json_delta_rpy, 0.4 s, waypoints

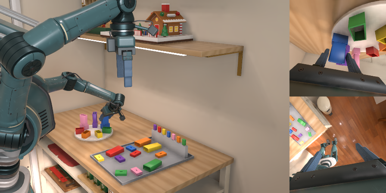R 388 -283 540, 0 0 -100, 0 -100 0, 110. L 420 631 84, -33 63 -70, -89 -46 1, 54. Base. Camera 245 -1128 737, 23 93 -28, 97 -24 -1

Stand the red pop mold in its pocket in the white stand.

{"right": {"position": {"x": -0.3, "y": 0.0, "z": -0.3}}, "left": {"position": {"x": 0.5, "y": -1.7, "z": 60.5}, "rotation": {"roll": -0.1, "pitch": -0.2, "yaw": 0.5}}}
